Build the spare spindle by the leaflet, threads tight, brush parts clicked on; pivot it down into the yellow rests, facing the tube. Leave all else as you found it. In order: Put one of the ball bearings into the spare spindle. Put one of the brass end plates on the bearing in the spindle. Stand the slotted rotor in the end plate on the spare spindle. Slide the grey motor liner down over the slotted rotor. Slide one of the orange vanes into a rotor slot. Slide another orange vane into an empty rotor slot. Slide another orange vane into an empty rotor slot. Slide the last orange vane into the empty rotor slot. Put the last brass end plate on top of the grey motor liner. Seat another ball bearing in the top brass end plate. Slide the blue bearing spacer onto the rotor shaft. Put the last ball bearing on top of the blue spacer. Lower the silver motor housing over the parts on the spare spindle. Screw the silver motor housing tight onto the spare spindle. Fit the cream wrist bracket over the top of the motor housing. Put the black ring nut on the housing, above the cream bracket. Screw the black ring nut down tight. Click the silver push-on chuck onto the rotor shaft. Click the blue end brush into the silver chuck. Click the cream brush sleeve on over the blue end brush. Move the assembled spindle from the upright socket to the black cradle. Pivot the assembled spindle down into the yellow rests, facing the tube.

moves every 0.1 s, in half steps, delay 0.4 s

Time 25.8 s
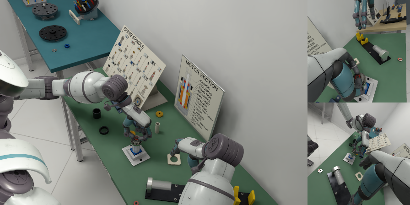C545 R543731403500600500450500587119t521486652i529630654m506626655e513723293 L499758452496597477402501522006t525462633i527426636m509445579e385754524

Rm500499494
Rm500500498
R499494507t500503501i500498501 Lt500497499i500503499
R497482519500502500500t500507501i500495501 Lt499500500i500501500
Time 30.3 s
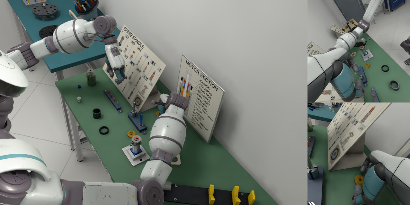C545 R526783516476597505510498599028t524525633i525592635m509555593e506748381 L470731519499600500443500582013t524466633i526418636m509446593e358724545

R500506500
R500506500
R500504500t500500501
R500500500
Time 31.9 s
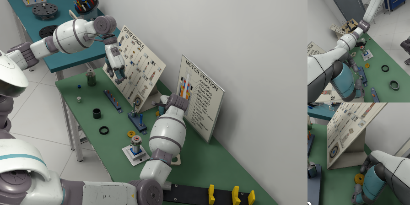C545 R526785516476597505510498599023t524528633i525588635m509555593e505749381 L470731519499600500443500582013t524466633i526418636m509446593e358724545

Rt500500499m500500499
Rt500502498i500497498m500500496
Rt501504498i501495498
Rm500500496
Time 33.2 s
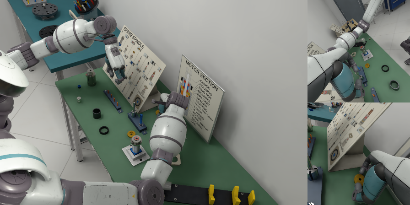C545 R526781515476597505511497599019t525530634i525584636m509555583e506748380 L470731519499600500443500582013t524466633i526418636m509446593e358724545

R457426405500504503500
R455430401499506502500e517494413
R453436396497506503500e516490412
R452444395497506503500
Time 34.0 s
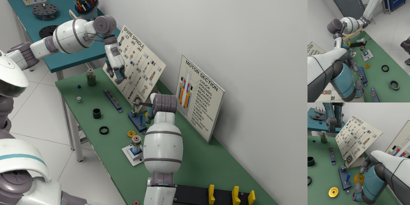C545 R509749478478597508519496598019t525530634i525584636m509556579e513748345 L470731519500600500443500582013t524466633i526418636m509446593e358724545

R475510443
R482528459497500503500
R488538474
R493538486499500502500
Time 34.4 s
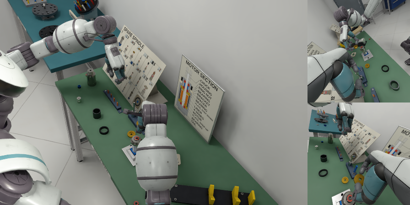C545 R501744461478597509522496598019t525530634i525584636m509556579e513747332 L470731519500600500443500582013t524466633i526418636m509446593e358724545

R498530496
R500516500
hold
hold
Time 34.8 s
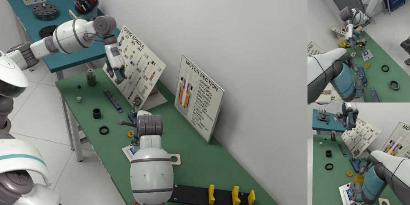C545 R497751453477597508522497597019t525530634i525584636m509556579e508750320 L470731519500600500443500582013t524466633i526418636m509446593e358724545

hold
R501502498499500502500
R503506500497500503500
R503510500497500503500
R503510500
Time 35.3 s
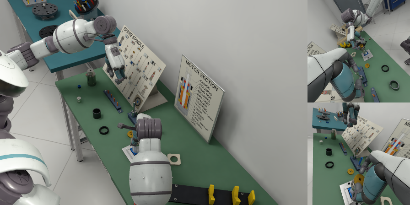C545 R497753453477597508522497597019t525530634i525584636m509556579e508751320 L470731519499600500443500582013t524466633i526418636m509446593e358724545

R501508498500500503500
R500504500
R500504500
R500504500
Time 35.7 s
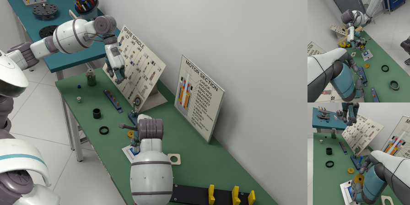C545 R497755453475597507522499598019t525530634i525584636m509556579e507751320 L470731519499600500443500582013t524466633i526418636m509446593e358724545

R500504500
R500504500
R500504500
R500500500
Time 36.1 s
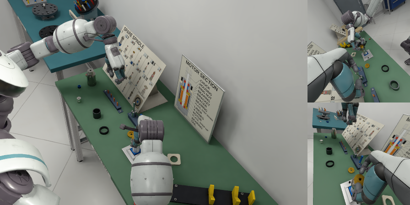C545 R497756453474596507522499598019t525530634i525584636m509556579e507751319 L470731519500600500443500582013t524466633i526418636m509446593e358724545

hold
hold
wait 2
Rt499505498
hold
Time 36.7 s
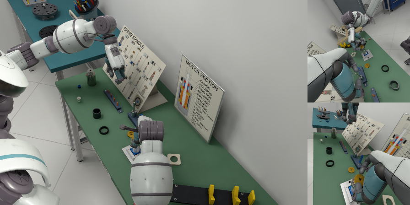C545 R497757453474596507522499598019t525530634i525584636m509556579e507752319 L470731519499600500443500582013t524466633i526418636m509446593e358724545

Lt500501502i499498503
Lt500509511i497487512
Lt501525519i496469518
Lt501536517i497459513
Lt500538508i499467504
Lt497524500
hold
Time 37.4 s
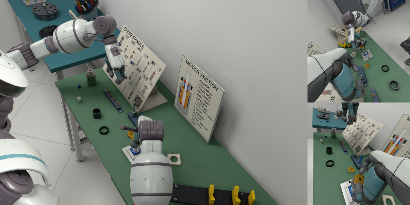C545 R497757453474596507522499598019t524530634i525584636m509556579e507752319 L470731519499600500443500582018t524468637i524414641m509446593e358724545

Lt497504499
hold
hold
hold
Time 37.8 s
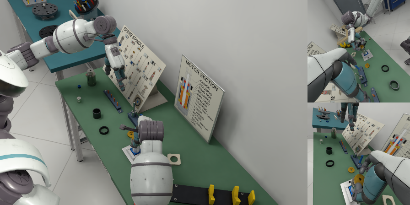C545 R497757453474596507522499598019t524530634i525584636m509556579e507752319 L470731519500600500443500582082t523511653i521371653m509446593e358724545

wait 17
Rt499504498i501495498 L512510489500488500500t500494502i500502501
Rt500501499i501498499 L525520476500472500500t500490502i500505502
R500498500t500499500i500501500 L535530467500454500500t500488501i500508501
L541534464500438500500t500488500i500510501
R500498500t500498500i499501500 L540538461501432498500t500491500i500510500
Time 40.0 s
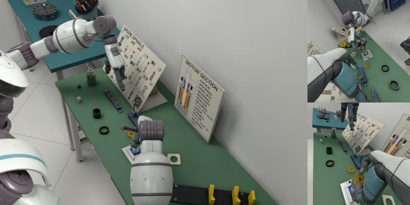C545 R497757453474596507522499598019t524530634i525584636m509556579e507752319 L470731519499600500443500582085t521514652i521371653m509446593e358724545

R500496500t500497500i499504500m500499504 L539540462501432498500t500491500i500507499
R503482497t500495500i499507500m500500507 L537542465501436498500t500490500i500506499
R508466494t500497500m500500507 L534544468501444498500t500489500i500507500
R518456481500494497500m500500508 L525538476503460497500t500490500i500509500
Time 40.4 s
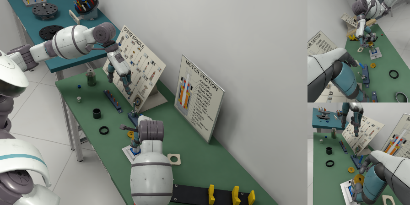C545 R498757453474596507522499598020t524530634i526584636m509556579e507752319 L477737513498600499420499561067t522501654i521381656m509446593e357728544

R530452467499486494500m500500506 L513530487503478497500t500491500i500511500
R549448447502476491500i500500499m500499506 L505518494501490498500t500491500i500510500
R564448429502468488500 Lt500492500i500510500
R577450416500462487500 Lt500492500i501510500
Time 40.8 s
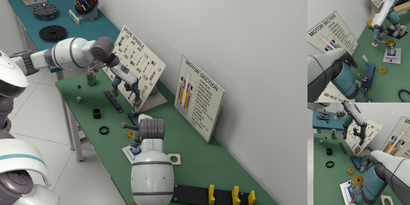C545 R498753452474596507522499597027t524525634i525591636m509555585e508750319 L485746505498600499402498519050t522489654i521391655m509446593e359733541

R582456410500456484500t500500499 Lt500491500i501511500
R587462408500452484500 Lt500490500i501511500
R586466405500454484500 Lt499496500i500506500
R582472410500458487500 Lt500496500i501505500
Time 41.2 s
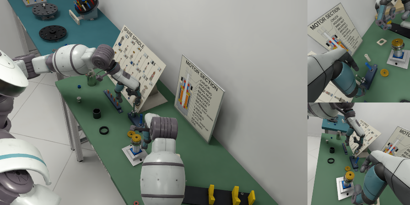C545 R508742441480598504506497600027t524525634i525591635m509554592e512741312 L486750504499600500400499508033t522478654i521403655m509446593e359736540

R575480416500464487500 Lt500499499i500503499
R564488429498472490500 Lt501494499i501506499m500500498
R553496442498480493500 Lt500500499i500501500m500500501
R538504461498486496500 Lt500497500i500503500m500500499
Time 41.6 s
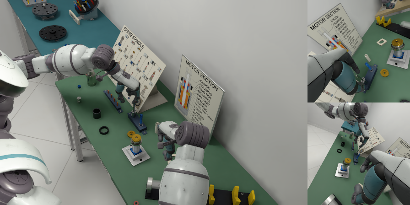C545 R526733422491600501473497596027t524525633i525591635m509554593e514730301 L486750504499600500400499508017t522468654i523416655m509446593e359736539

R523512475 Lt499501500i499498500m500500501
R512510489498498499500 Lt500499500i500502500
R504504495 Lt500501500i500498500
hold
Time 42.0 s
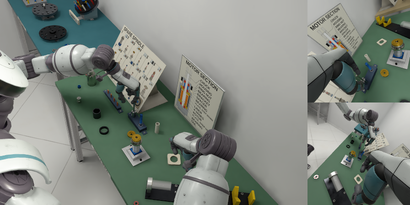C545 R540730406499600501453498588027t524525633i525591635m509554593e514725295 L486750504499600500400499508011t522465653i523420654m509446592e359736540

hold
L505502504
L512504507
L519504511
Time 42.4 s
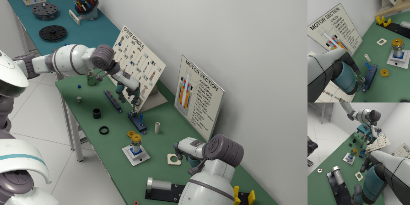C545 R543732403500600501450499587027t524525633i525591635m509554593e513724293 L486750504499600500400499508012t522465653i523420655m509446593e359736540

L524506512
L522506511
L518508510
L512510507500502497500
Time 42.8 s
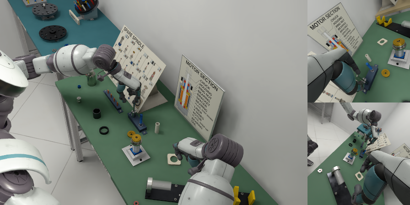C545 R543731403500600500450500587027t524525633i525591635m509554593e513724293 L489750505499600500400499508013t522466653i523419655m509446593e361737539

L509516505
L506520502
L502522501
L500524503
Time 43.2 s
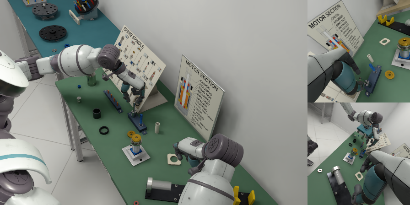C545 R543732403500600500450500587027t524525633i525591635m509554593e513724293 L493752507499600500400499508013t522466653i523419655m509446593e364738539

L500522500
L500518500
L500512500
L500508500
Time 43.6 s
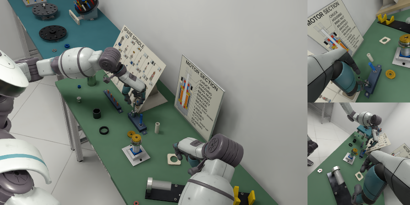C545 R543732403500600500450500587027t524525633i525591635m509554593e513724293 L494756507500600499400500509013t522466653i523419655m509446593e363739538

hold
hold
hold
Lt500497500i500502500
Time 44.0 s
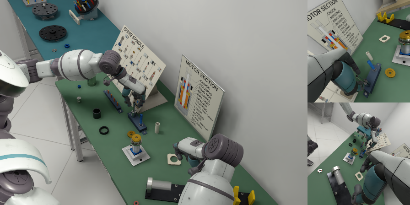C545 R543731403500600500450500587027t524525633i525591635m509554593e513724293 L494759508500600500400500509013t522466653i523419655m509446593e362741537

Lt500496500i500504500
hold
Lt499496500i500504500
Lt500497500i501504500
Lt500497500
Lt500497500i500504500
Lt500497500i500504500
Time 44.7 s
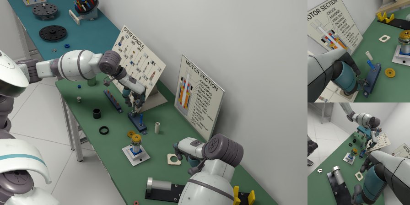C545 R543732403500600500450500587027t524525633i525591635m509554593e513724293 L494760507500600500400500509008t522462653i523422655m509446593e362741537

Lt500497500
Lt500496500i501504500
Lt500496500i501504500
Lt500501500
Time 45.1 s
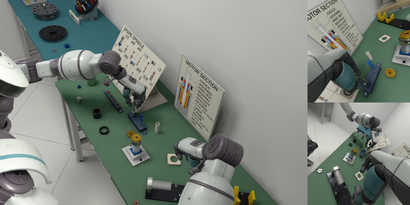C545 R543732403500600500450500587027t524525633i525591635m509554593e513724293 L494760507500600500400500509002t522458653i524427655m509446593e362741537

Lt500498499i500503499
Lt501491497i501508497m500500497
Lt502484495i502513495m500501496
Lt501484495i502514495
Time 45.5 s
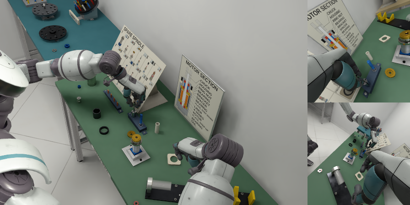C545 R543731403500600500450500587027t524525633i525591635m509554593e513724293 L494760507500600500400500509000t522456653i525430655m509446593e362741537

Lt501484495m500500496
Lt502485495m500500496
Lm500500496
Lm500500496
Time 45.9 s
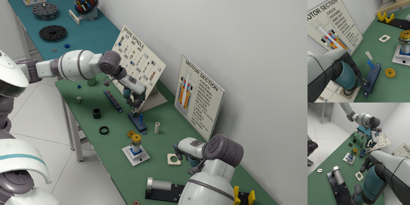C545 R543732403500600500450500587027t524525633i525591635m509554593e513724293 L494760508500600500400500509000t522455653i525432654m509446590e362741537

hold
L500490500m500500496
L500474500
L500456497500502500500i502515494m500499497
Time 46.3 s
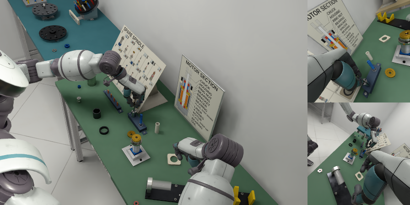C545 R543732403500600500450500587027t524525633i525591635m509554593e513724293 L494760507500600500400500509000t521454653i525431655m509446585e362741537

L501442493500504500500
L503432481500510500500
L504432467500516500500
L505434453500522500500
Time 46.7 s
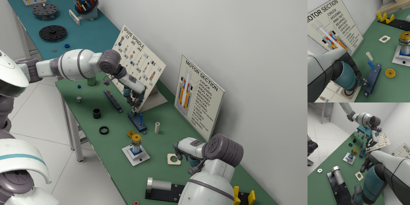C545 R543732403500600500450500587027t524525633i525591635m509554593e513724293 L494757508500600500400500509000t521454653i525431655m509446581e363740537

L507438438500530500500
L507444423499536502500
L507448407499542502500
L508452393499546502500
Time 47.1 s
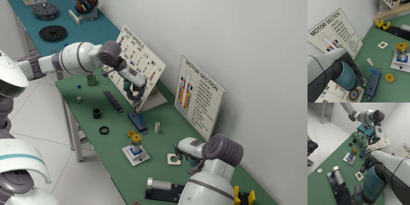C545 R543731403500600500450500587027t524525633i525591635m509554593e513724293 L494744504501600500401501516000t521454652i525432654m509445580e368736539

L510456381499548502500
L510466384497546500500
L510478394497538500500
L506490411497528500500
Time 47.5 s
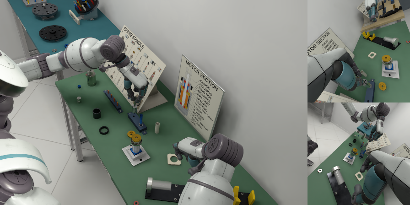C545 R543732403500600500450500587027t524525633i525591635m509554593e513724293 L495732488501600500409500540000t521454652i525432654m509445580e381733539

L505500431500520500500
L501510454500512500500
L502516476
L499516492497502500500
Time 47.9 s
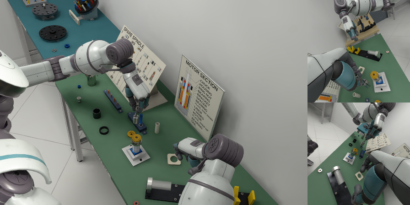C545 R543732403500600500450500587027t524525633i525591635m509554593e513724293 L497725464500600500426500568000t521454652i525432654m509445580e399732534

hold
L500502500
hold
hold
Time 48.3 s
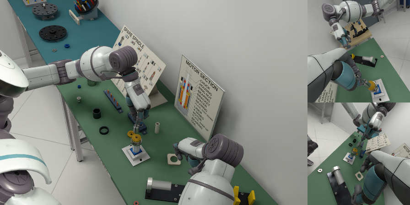C545 R543732403500600500450500587027t524525633i525591635m509554593e513724293 L498727453500600500433500575000t521454652i525432654m509445580e406734530

hold
L502502501497496497500
L502506501495492496500
L499508502495492496500t504485495m500499499
